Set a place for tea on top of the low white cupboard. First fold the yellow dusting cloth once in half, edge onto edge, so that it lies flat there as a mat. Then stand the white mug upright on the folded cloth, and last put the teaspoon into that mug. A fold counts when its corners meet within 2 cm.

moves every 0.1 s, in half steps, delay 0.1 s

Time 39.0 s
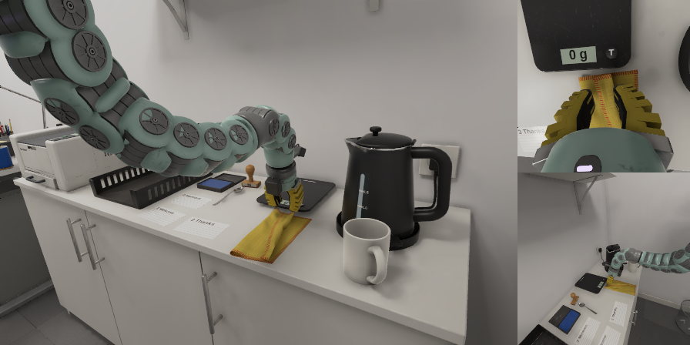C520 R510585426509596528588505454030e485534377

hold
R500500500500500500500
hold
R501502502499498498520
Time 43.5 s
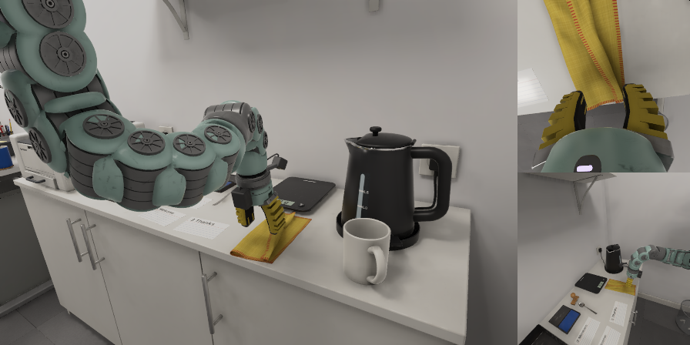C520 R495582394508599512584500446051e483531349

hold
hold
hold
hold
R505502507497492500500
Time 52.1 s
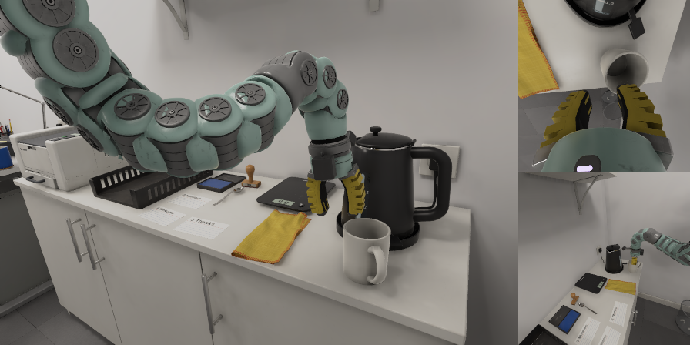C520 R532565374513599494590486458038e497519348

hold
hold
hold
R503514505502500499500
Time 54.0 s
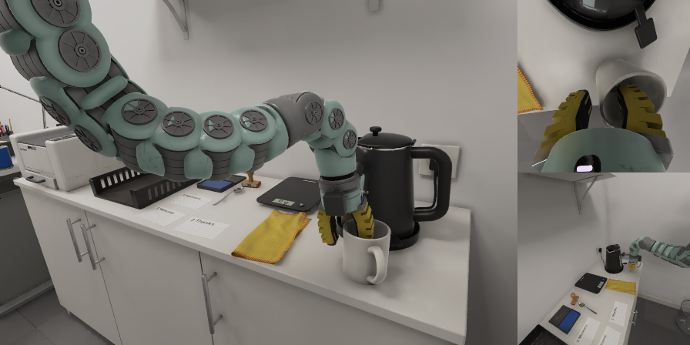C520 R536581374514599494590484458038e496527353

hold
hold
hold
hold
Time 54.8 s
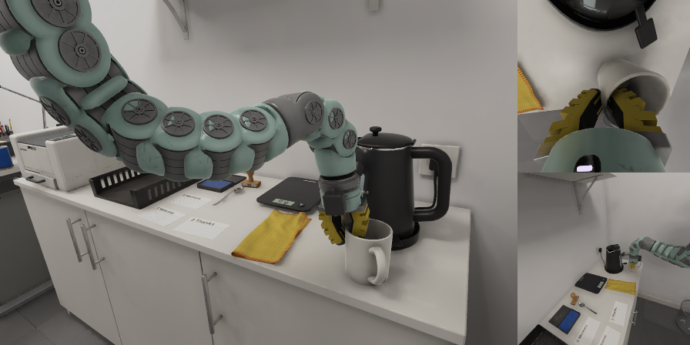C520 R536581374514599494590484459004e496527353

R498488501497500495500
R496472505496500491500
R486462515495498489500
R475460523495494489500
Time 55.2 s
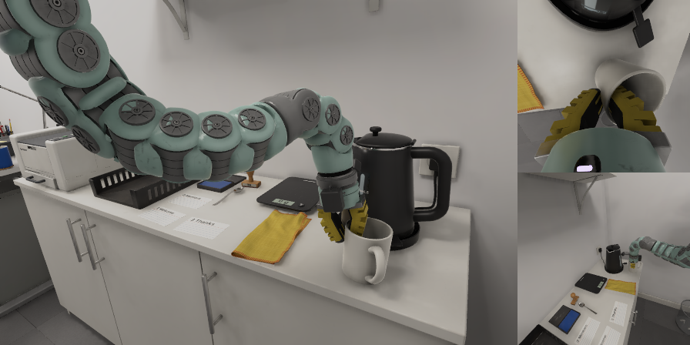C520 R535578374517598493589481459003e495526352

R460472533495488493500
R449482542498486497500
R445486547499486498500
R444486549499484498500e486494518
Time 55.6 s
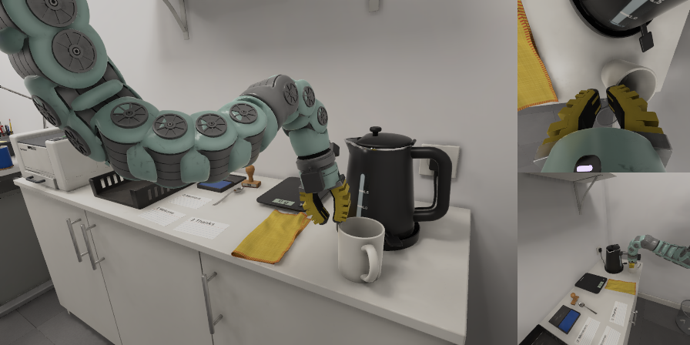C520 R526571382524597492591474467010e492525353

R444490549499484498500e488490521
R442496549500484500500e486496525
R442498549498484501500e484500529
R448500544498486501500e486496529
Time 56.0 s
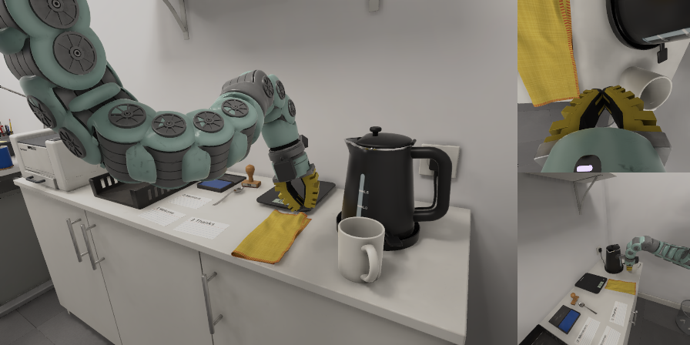C520 R516570391526596494593473476000e489524356

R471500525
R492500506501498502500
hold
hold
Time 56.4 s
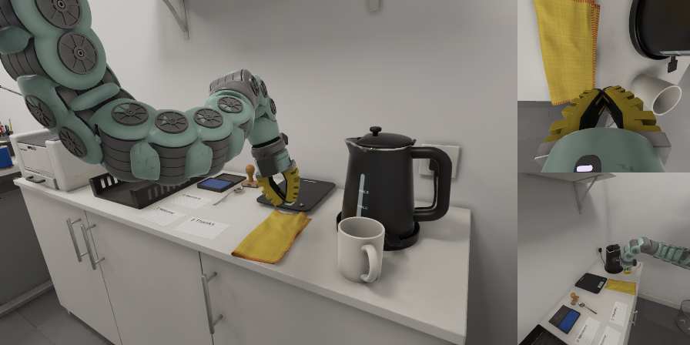C520 R509569397526596495595473482000e488523360

hold
R514492485501498502536
R527486469501496504500
R544480451499494506500
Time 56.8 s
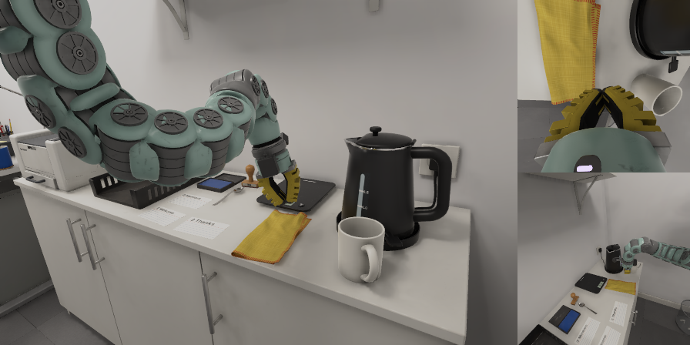C520 R510569396525597496595474483000e488523359

R550478447500492507500
R554480442502490506500e523490457
R554488442502490506500
R551498441500492507500
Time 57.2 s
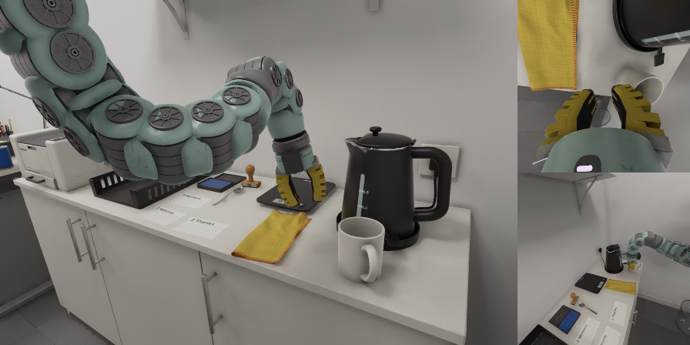C520 R520565385521598497597479488029e493520350

R549502445500494507500
R540502457501494504500e513506484
R528500467500494503500
R516500484
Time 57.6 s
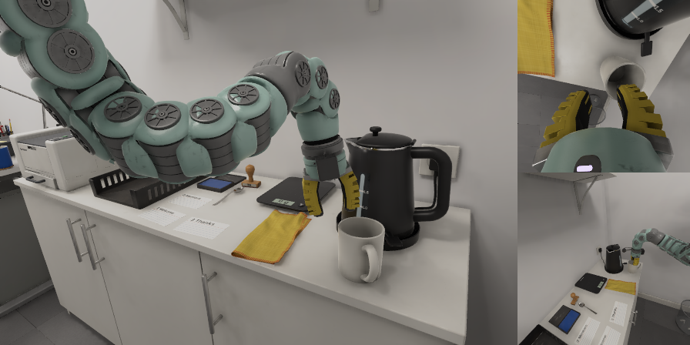C520 R530565374516599499598484492038e496519344

R505500494500500500500
hold
hold
R500516503
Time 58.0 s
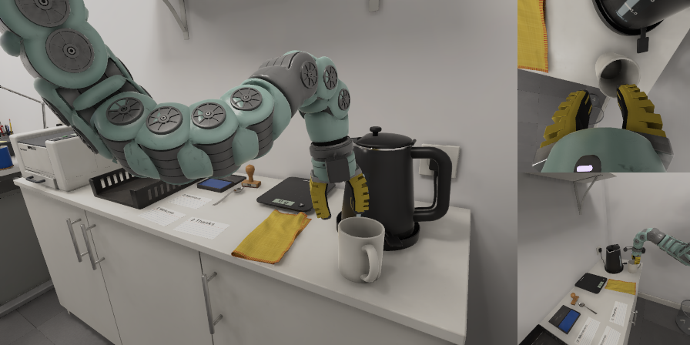C520 R532565372516599499599484494038e497520343

R501530504
R500538503
R501536502
R502534503
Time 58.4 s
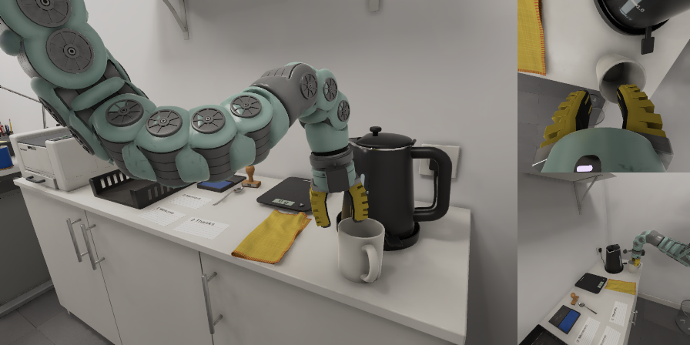C520 R532570372515599499599485494038e496522344

R501536502
R502536499
R503534500
R503530500
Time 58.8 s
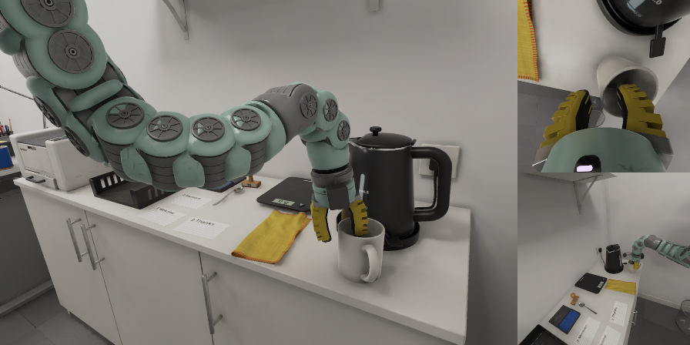C520 R532577372515599499599485494038e494526346

R500526500
R500516500
hold
hold
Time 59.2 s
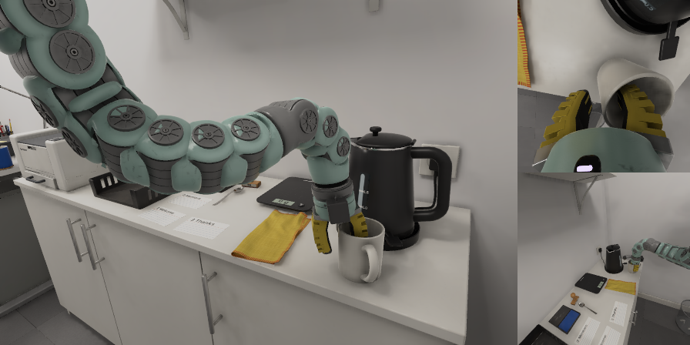C520 R532583372515599499599485494038e494529347

hold
R500500500500500500462
hold
hold
hold
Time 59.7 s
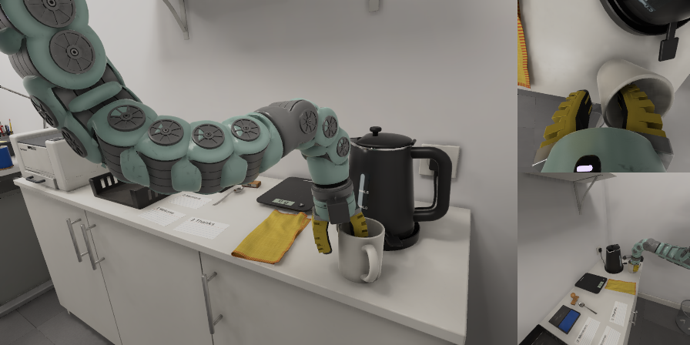C520 R533583372516599499599484494037e494529347

hold
hold
hold
hold
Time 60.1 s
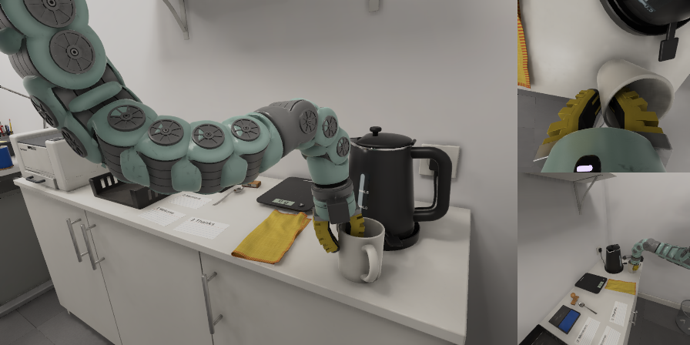C520 R532583372516599499599484494005e494529347

hold
hold
hold
hold
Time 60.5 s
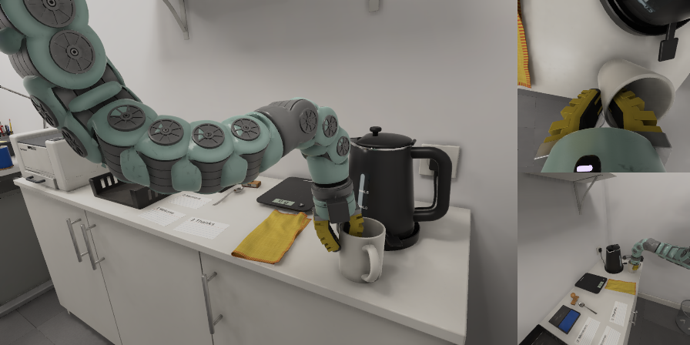C520 R532582373516599499599484494003e494529347

R502490499500500493500
R502476499499502488500
R502470499500500486500
R504470499500500486500
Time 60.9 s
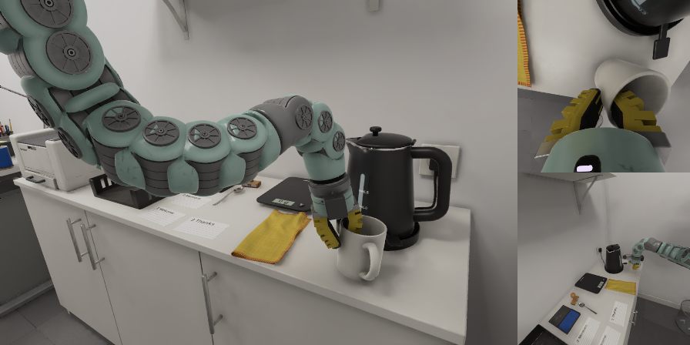C520 R532580372520598499598480493003e493528345

R502482499
R500492500
hold
R501498502499500498500
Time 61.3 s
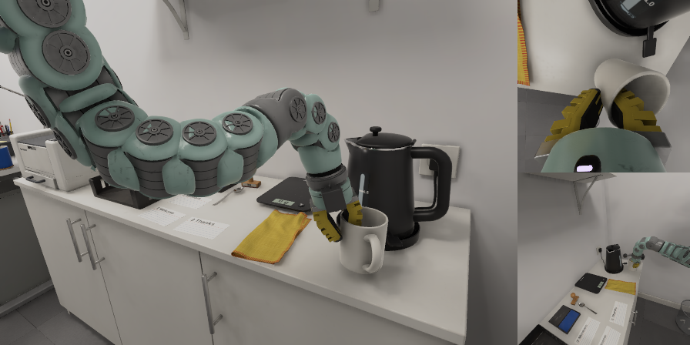C520 R533577372525597499597475494003e492527343

hold
hold
R487494512500498497500
R473490527500494497500
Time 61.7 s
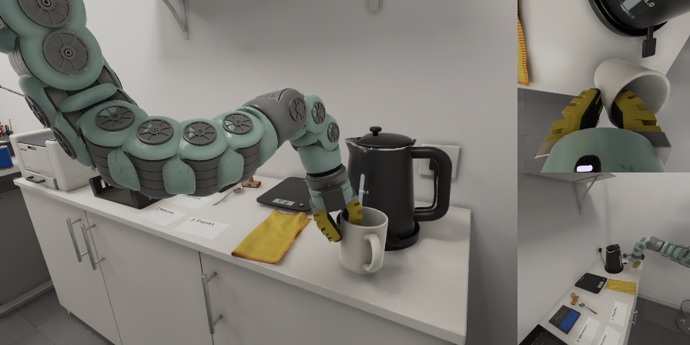C520 R533577372526597498596474494003e492527344

R459490539500490500500
R456492541498488501500
R452492546500486500500
R450496550500486500500
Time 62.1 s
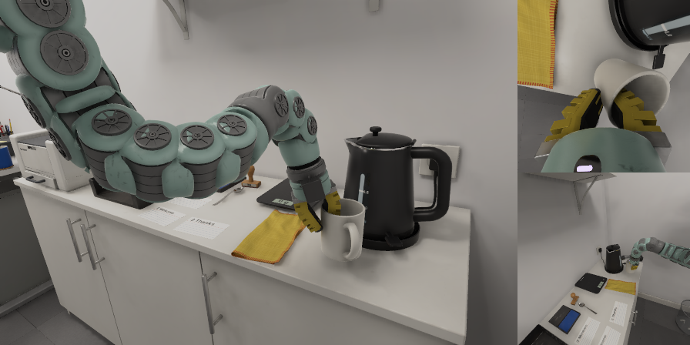C520 R524575380526597500597474501003e490527346

R447498553500484500500e487500524
R444498552500482500500e487498524
R444500549500482500500
R444500552500482500500e486500532
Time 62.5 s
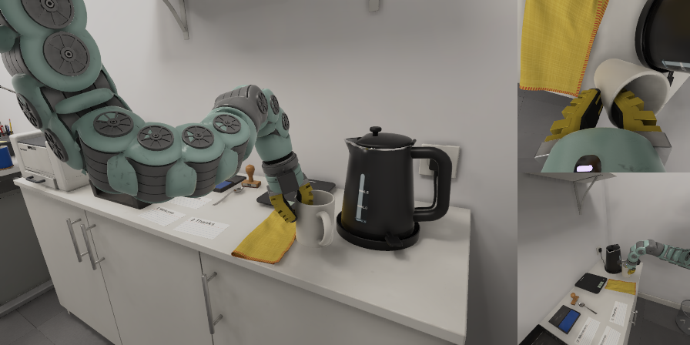C520 R512575391526597503596474512003e487528350

R443498555500482500500e489492533
R445498554500482500500
R452506546500486500500
R459516539502488499500
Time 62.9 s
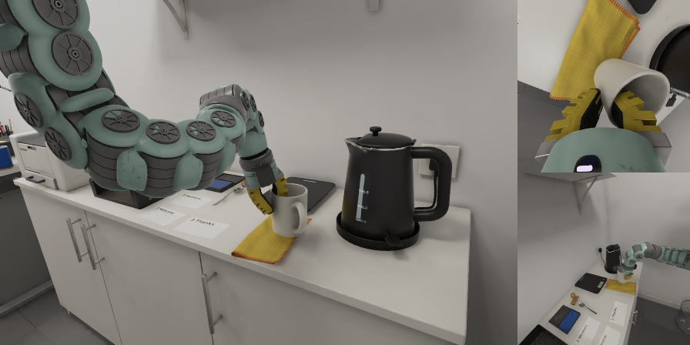C520 R500575402525597506593474525003e483528359

R473522527502492499500
R483524514
R491522509500498500500
R496516505
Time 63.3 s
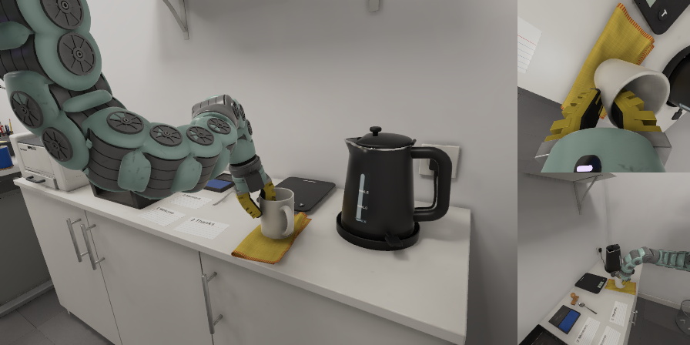C520 R496581406525597507592474529003e480531362

R498508504
hold
hold
hold
R500500500500498500527
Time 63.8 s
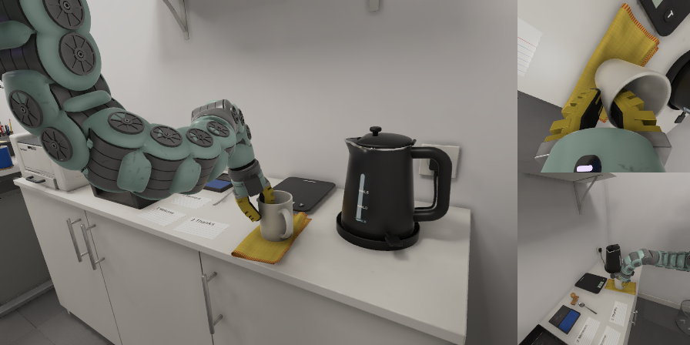C520 R495582406525597508592474529003e480532362

hold
hold
hold
hold
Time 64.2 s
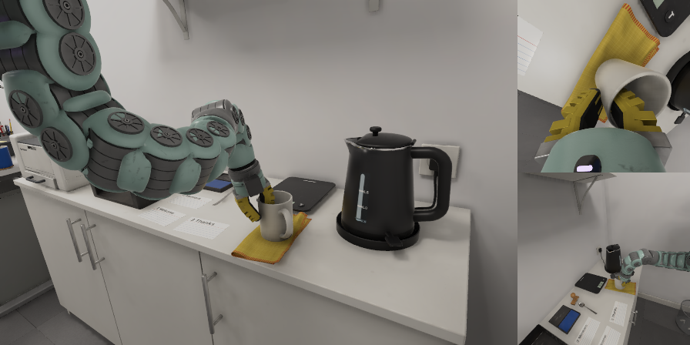C520 R495582407524597508592474530015e480532362

hold
hold
hold
hold
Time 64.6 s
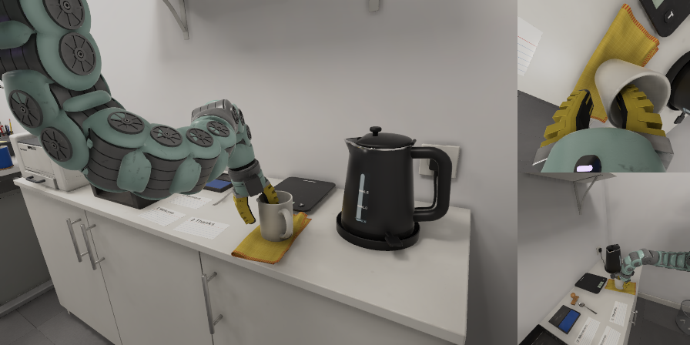C520 R495582406525597508592474530035e480532362

hold
R500480500
R500456500
R501440502e518460502
R500436503500502500500e521454505
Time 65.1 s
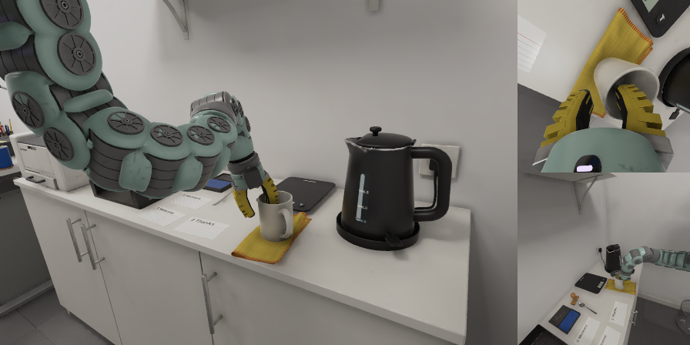C520 R495576406525597508592474530035e481530362

R493442517504508502500e514466520
R483454539508512504500e506474535
R472474571516520506500e494482553
R467494592520526508500
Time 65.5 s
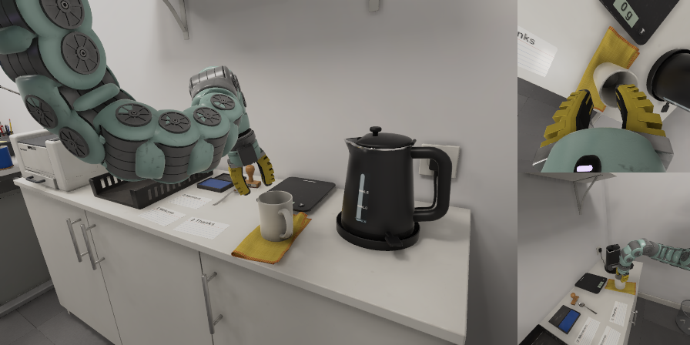C520 R492565414524596512595474520035e483522369

R463512600524530510500
R464520597524530510500
R466528593523530508500
R468536589523530508500
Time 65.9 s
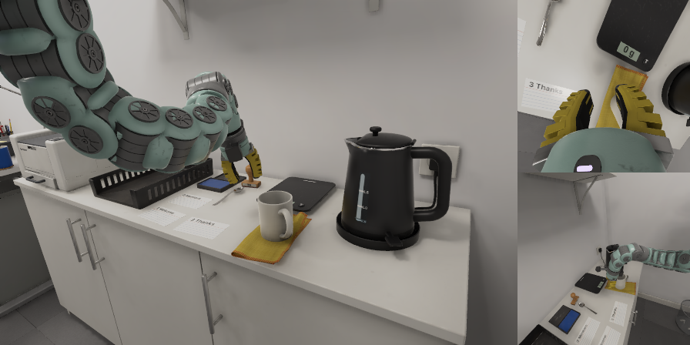C520 R486568432521595521598479499035e478524380

R468540586523530508500
R469542584523528508500
R468540586525528507500
R469542584523528505500
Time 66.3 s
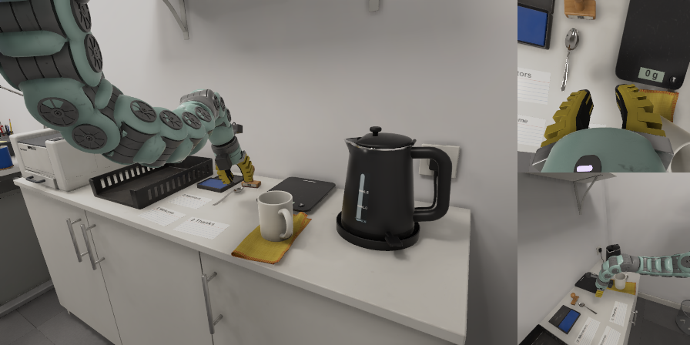C520 R479577453521592533596488473035e464530395

R471538577522528507500
R472536571521526505500e445508554
R477528561518520504500
R483518549514514502500
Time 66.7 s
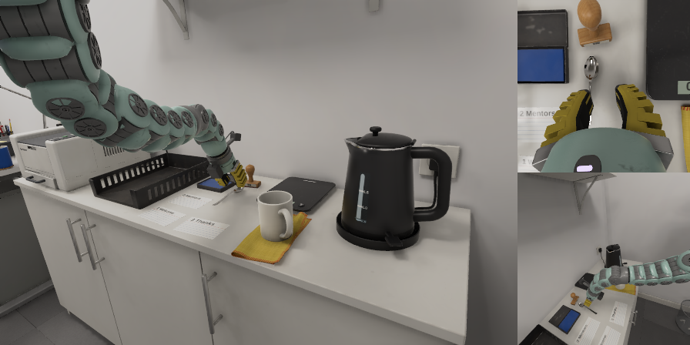C520 R474584466523588541590497456035e455530404

R491512526508510501500
R499506508504504499500
hold
hold
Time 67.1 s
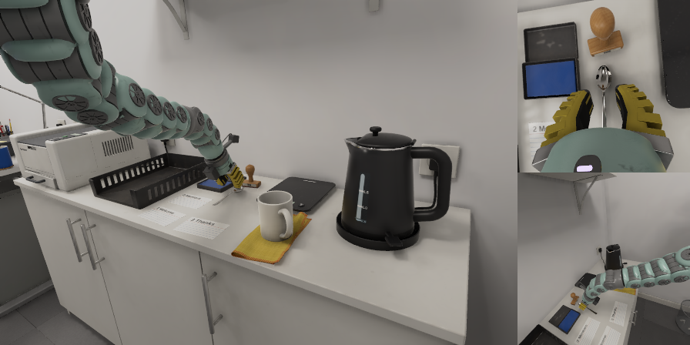C520 R472586471524587544587500451035e449527411

hold
R500502500
R500508500
R500512500
R499512498
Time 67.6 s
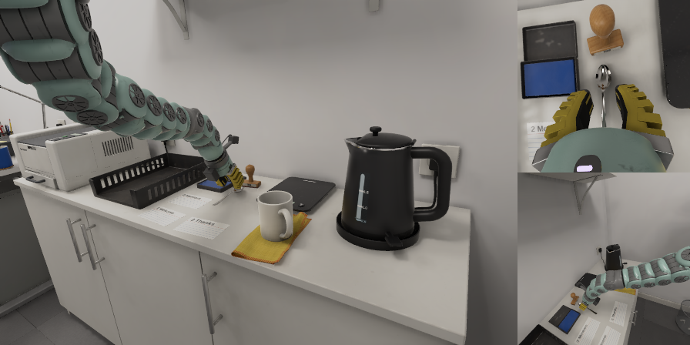C520 R472587471524586544588500452035e449527411

R499512496
R499512498
R500512500
R500510500
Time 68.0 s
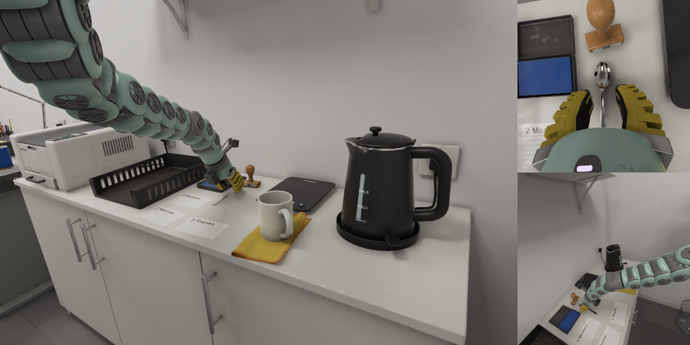C520 R472590470524586544588500452035e449526412

R502512499
R500512500500498500500
R500512500
R500510500
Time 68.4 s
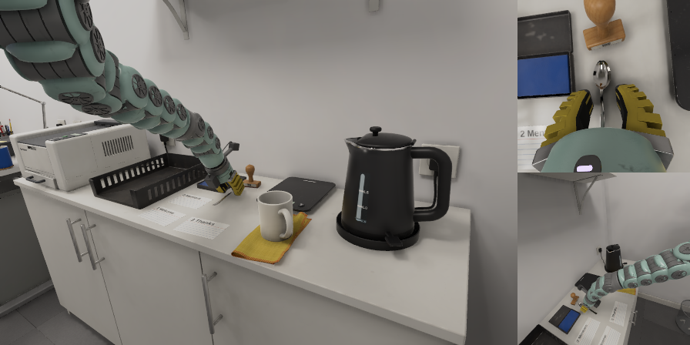C520 R472592470524587544588500452035e449525414

R503510500
R501510502
R502512499e515498507
R499510498e516490508
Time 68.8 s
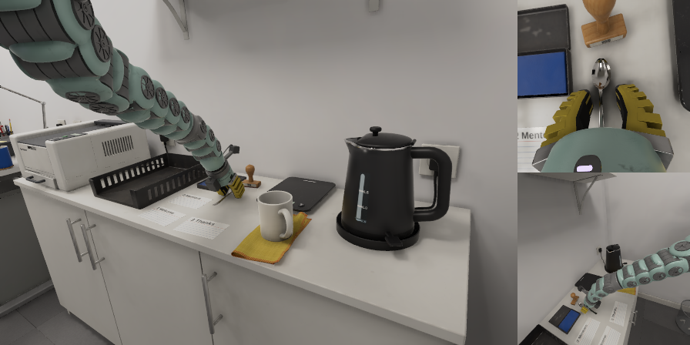C520 R472595470524587544588500452035e451526414

R500500500500500500495e499502498
hold
hold
R502500499
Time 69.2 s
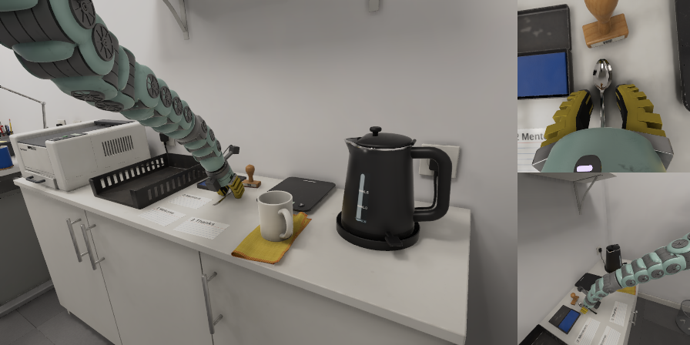C520 R472595470524587544588500452034e451526415

R498500501
hold
hold
R502502499
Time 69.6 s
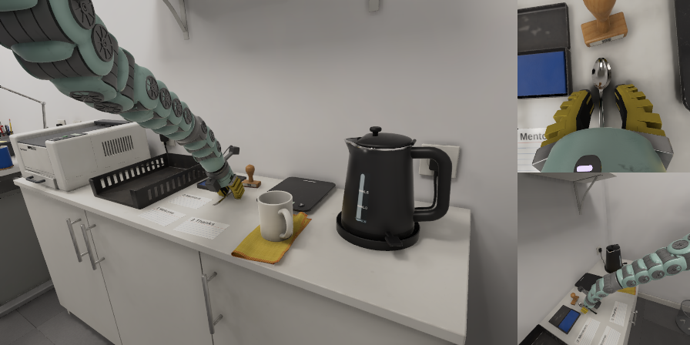C520 R472595470524587544588500452032e451526414

R502504499
hold
hold
R502504499500500500490
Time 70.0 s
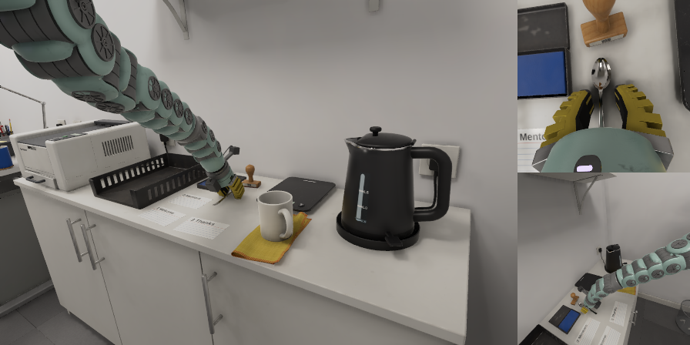C520 R472595470524587544588500452032e452526414

R502504499500500500490
R502504499500500500490
R502504499502500499490
R499504498500500500490e497500500
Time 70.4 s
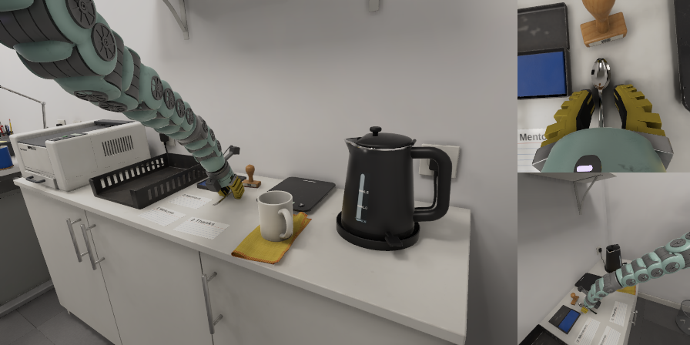C520 R472595470524587544588500452026e452526415

R499504498500500500490e498496504
R499504498500500500490e498498501
R500504497500500500479e502502496
Re502502496
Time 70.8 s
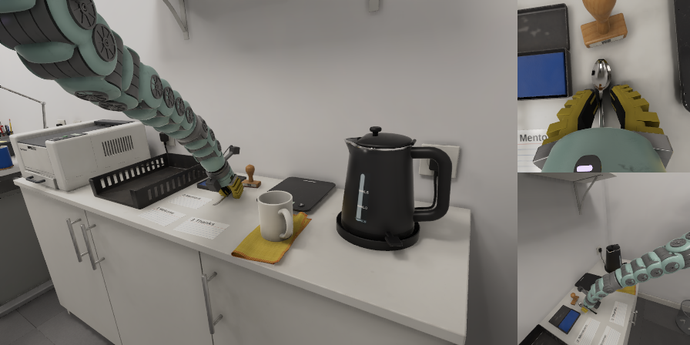C520 R472595471524587544588500452019e452526415

R500504497500500500500e500502497
R498504497e498502497
Re498504497
hold
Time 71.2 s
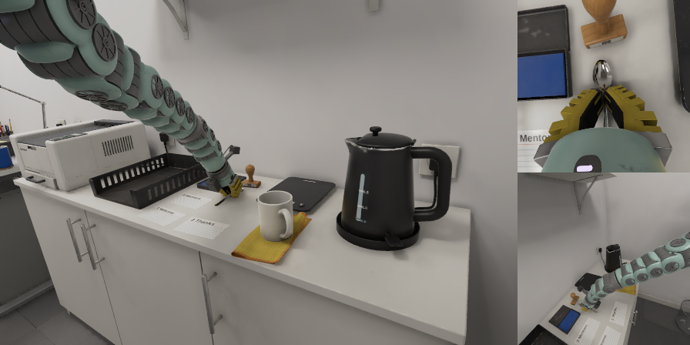C520 R472595471524586544588500452003e452525415

hold
R499500498
hold
hold
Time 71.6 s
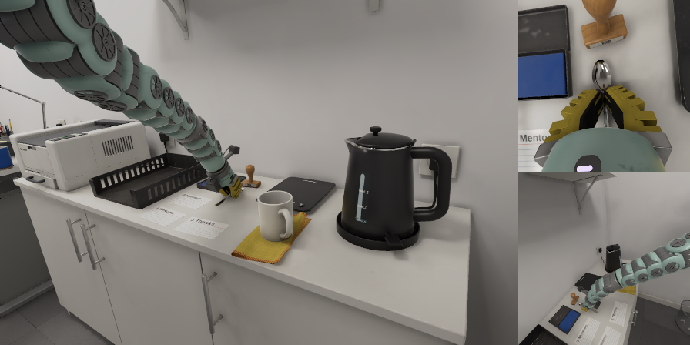C520 R472595471524587544588500452003e452525415

R502502499
hold
R502504496
R499504496e503512490
